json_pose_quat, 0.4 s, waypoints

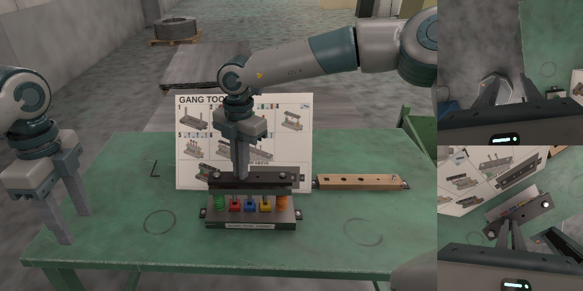R 615 16 1013, -1 0 -100, -86 -52 0, 9. L 485 379 1088, 0 1 -100, 94 -35 0, 57. Base. Camera 45 193 1485, 82 -18 -54, -26 -96 -7
{"right": {"position": [0.615, 0.016, 1.013], "rotation": [0.000, 0.871, -0.491, -0.004], "gripper": 0.009}, "left": {"position": [0.485, 0.379, 1.088], "rotation": [0.004, -0.820, -0.572, -0.001], "gripper": 0.057}, "base": [0.000, 0.000, 0.000]}

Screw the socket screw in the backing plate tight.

{"right": {"position": [0.616, 0.015, 1.013], "rotation": [0.001, 0.539, -0.842, -0.002], "gripper": 0.000}, "left": {"position": [0.486, 0.378, 1.088], "rotation": [0.003, -0.820, -0.573, -0.004]}}
